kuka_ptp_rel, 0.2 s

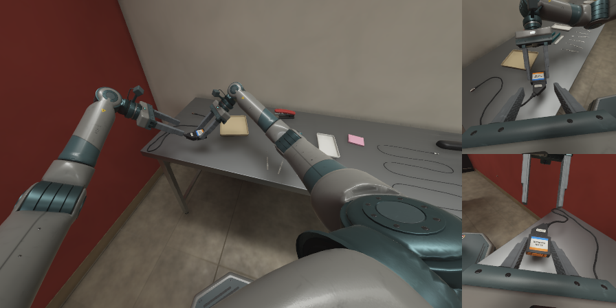R joints 58 32 -33 68 -88 89 -61, 747 -206 962, 9 74 -67, 99 -12 0, 60. L joints 69 4 -41 57 -95 83 -54, 752 -111 1022, -5 -76 -64, -100 6 0, 79. Torso joints 702. Camera 129 -41 1430, 62 -34 -70, -48 -88 0

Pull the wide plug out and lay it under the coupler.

R: PTP_REL {A1 0.98, A2 -0.41, A3 -0.24, A4 -1.79, A5 0.57, A6 1.34, A7 -1.78}
R: GRIP(49.5)
L: PTP_REL {A1 -0.04, A2 -0.36, A3 -0.22, A4 -0.34, A5 -0.12, A6 -0.36, A7 -0.10}
